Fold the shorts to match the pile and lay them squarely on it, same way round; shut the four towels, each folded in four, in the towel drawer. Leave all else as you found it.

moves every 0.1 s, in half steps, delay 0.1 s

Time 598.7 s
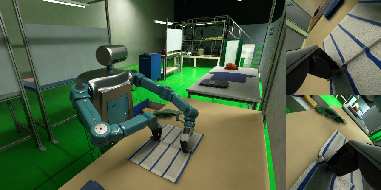C520 R517661467500600499561500579000t515535625i521551625m505550625e446611407 L556661436508599494547502588000t515463626i521449626m506449625e540603524

hold
R500506500
R500504500m500485492
L501508502
hold
Rt505540479i497474486
hold
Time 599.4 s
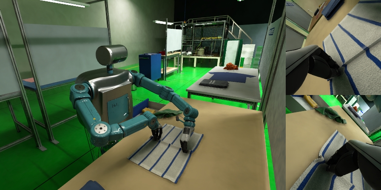C520 R517661467500600499561500580000t515535625i521551626m504549626e446611407 L556661436508599493547502588000t515463626i522449626m506449625e540603524

L501510502
hold
L501508502
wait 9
R500490500 L501494502
R500474500 L501478502499500498500
R500458500 L500460500498500496500
R498448501 L500448500498500496500
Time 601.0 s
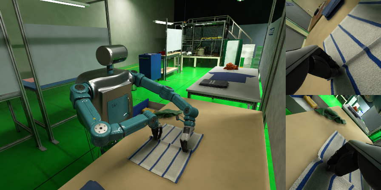C520 R517659467500600499561501580000t516535625i521551626m504549626e446610406 L556660436508599493547502588000t515463626i522449626m506449626e541602525

R501440502 L501438502497500495500
R501432502503498501500 L501434502
R502426504504498500500 L502426504496500495500
R501422502504500498500 L502424504494500496500e517462518
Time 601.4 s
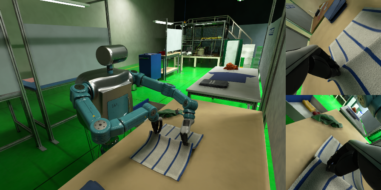C520 R517646468500600500560500580000t516535625i521551626m504549626e447604405 L556647437511599492547502588000t515462626i522449626m506449626e544597528

R502422504505500496500 L503422507494502496500
R505422506508500494500 L504422509494502496500
R508422507508500494500e506466495 L507422510494500496500
R509422509508500494500e510464498 L507422510494500496500
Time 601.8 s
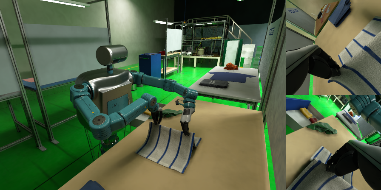C520 R518630469503600504560495580000t516535625i521551626m504549626e449598403 L557631438515598487548504588000t516462626i522449626m506449626e548590532

R510424513508500494500e512468501 L509424514494502496500
R512426516510500493500e513474505 L513426518491502495500
R517430523514500491500e515480508 L518428525491500495500
R523438529515500489500 L522434534494500496500
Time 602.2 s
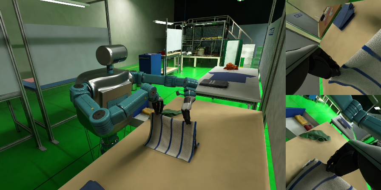C520 R520614471508599510560487579000t516535625i521551626m504549626e451591403 L559614440518597482548507587000t516462626i522449626m506449626e550583536

R530450536518500487500 L531446543
R537460546520500486500 L539458550
R540470552519500484500 L543470553
R537478551516500486500 L540478552
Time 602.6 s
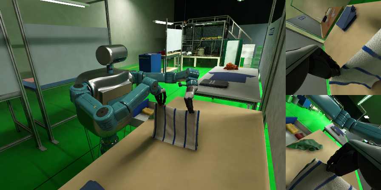C520 R527602480516596523558472577000t516535625i521551626m504549626e456590407 L565602449519596479549509587000t516462626i522449626m506449626e551578543

R535486546513500490500 L536484547
R532490540512502492500 L533490542500500500500
R524494533510502493500 L527494534
R519498526508500494500 L521496526e501492522
